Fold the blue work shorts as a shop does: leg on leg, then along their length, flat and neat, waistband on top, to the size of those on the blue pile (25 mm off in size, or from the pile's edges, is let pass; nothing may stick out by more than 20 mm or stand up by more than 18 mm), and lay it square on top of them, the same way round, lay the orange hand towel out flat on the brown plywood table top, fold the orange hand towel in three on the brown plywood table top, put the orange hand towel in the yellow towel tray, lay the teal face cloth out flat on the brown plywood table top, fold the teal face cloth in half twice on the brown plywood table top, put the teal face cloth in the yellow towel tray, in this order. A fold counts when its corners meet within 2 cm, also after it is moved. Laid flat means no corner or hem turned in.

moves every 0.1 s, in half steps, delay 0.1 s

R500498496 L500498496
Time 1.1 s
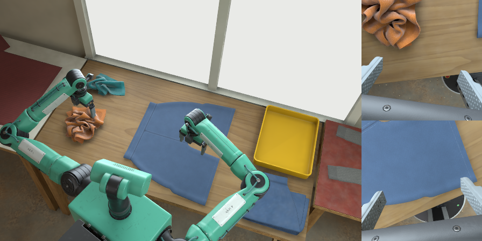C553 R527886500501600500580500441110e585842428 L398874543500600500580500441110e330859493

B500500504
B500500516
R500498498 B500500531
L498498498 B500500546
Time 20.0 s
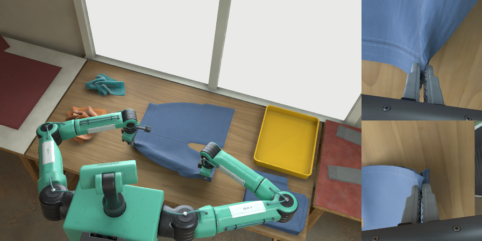C553 R545909477500600500467500406004e613853412 L452926531500600500467500406006e363873504

R511452534 L502478510
R511454534 L502480512
R513456538 L502482512
R513458542 L502482514
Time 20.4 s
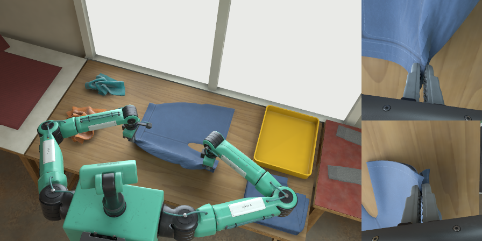C553 R548900485500600500467500406004e612851417 L453922534500600500467500406006e365870505

R515460544 L502482514
R515462546 L502482514
R515464548 L504482516
R515466548 L504484516
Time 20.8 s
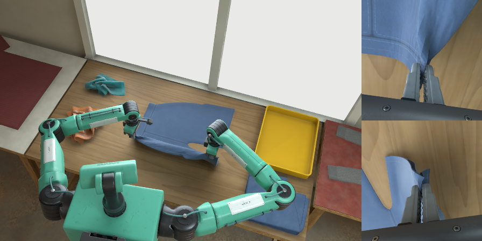C553 R551892495500600500467500406004e610849423 L454918537500600500467500406006e367869506

R515472542 L502488514
R513478534 L500490510
R509486522 L500492508
R504490512
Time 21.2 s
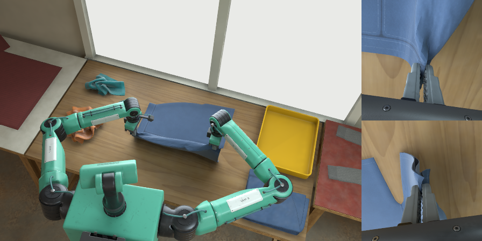C553 R554888503500600500467500406004e608848428 L455916540500600500467500406006e368867507

R502494504 L498498500
R500496500
hold
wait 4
B502500500
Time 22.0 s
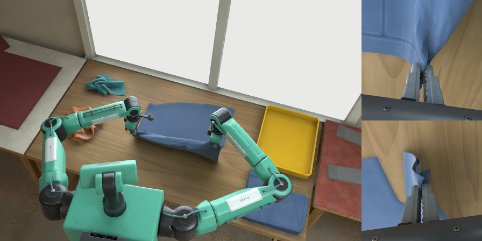C553 R554887504500600500467500406004e608848428 L455916540500600500467500406006e369867507

B509498500
B520496500
L498502502500500500500 B531495500
B540493500
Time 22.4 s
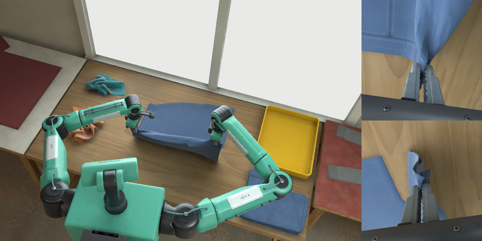C553 R557887510500600500467500406004e610848436 L458916547500600500467500406006e371867514

B547492500
B551491501
B552491501
B549491500
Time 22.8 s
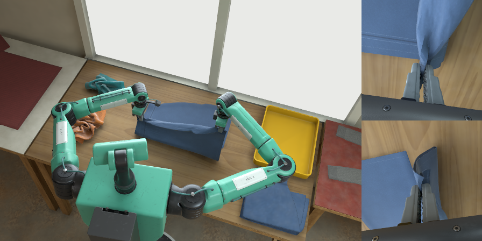C553 R564887531500600500467500406004e617848456 L465916568500600500467500405006e378867534

B543492500
B535494500
B526496500
B514498500
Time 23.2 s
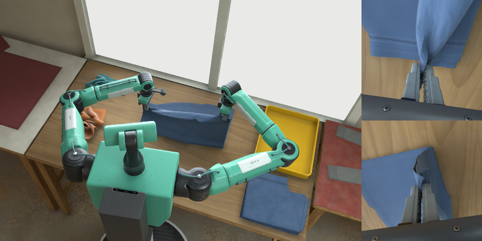C553 R569887546500600500467500406004e623848471 L470916583500600500467500406006e383867549

hold
hold
hold
hold
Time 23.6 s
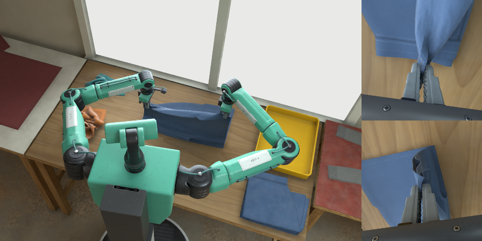C553 R569887546500600500467500406004e623848472 L470916583500600500467500406006e383867550

hold
hold
hold
hold
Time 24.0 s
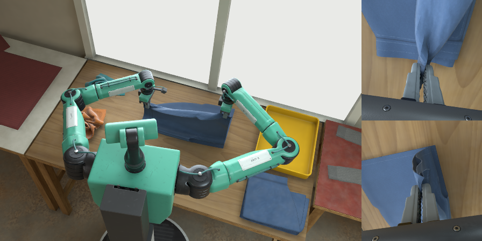C553 R569887547500600500467500406004e623848472 L470916584500600500467500405006e383867550

R498498498 L498498498
hold
hold
hold
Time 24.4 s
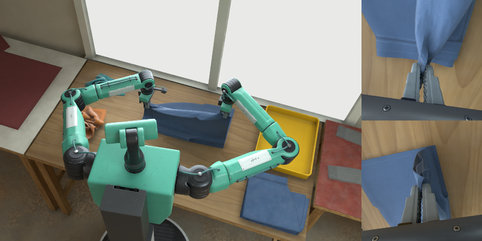C553 R569887547500600500467500406004e623848472 L470916584500600500467500405006e383867550

hold
hold
hold
hold
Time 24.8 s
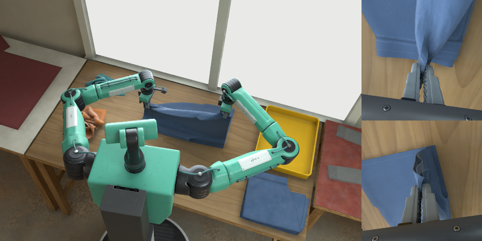C553 R569887547500600500467500406004e623848472 L470916584500600500467500405006e383867550

hold
hold
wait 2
R500500500500500500500
R500502506 L498500500498500500500
